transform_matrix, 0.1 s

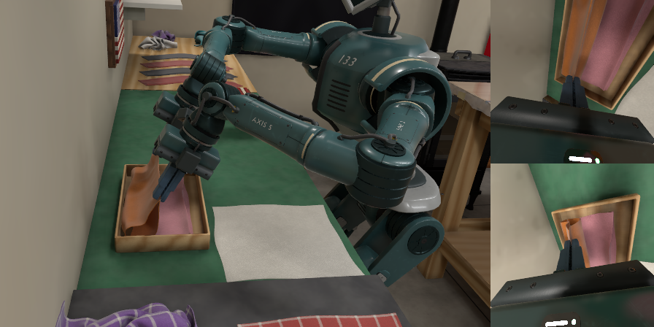R 535 86 96, 48 -1 -88, -88 0 -48, 2. L 533 276 94, 49 0 -87, -87 0 -49, 2. Base. Camera 538 1061 535, -18 -89 -43, -98 16 8
right matrix: 0.001 -0.877 0.480 0.535 -1.000 -0.004 -0.006 0.086 0.007 -0.480 -0.877 0.096; gripper: 0.002
left matrix: 0.003 -0.873 0.488 0.533 -1.000 -0.001 0.004 0.276 -0.003 -0.488 -0.873 0.094; gripper: 0.002
base: 0.000 0.000 0.000

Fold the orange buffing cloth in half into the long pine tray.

right matrix: -0.008 -0.868 0.497 0.524 -1.000 0.002 -0.012 0.086 0.010 -0.497 -0.868 0.087; gripper: 0.000
left matrix: 0.003 -0.868 0.497 0.522 -1.000 -0.001 0.004 0.275 -0.003 -0.497 -0.868 0.084; gripper: 0.000
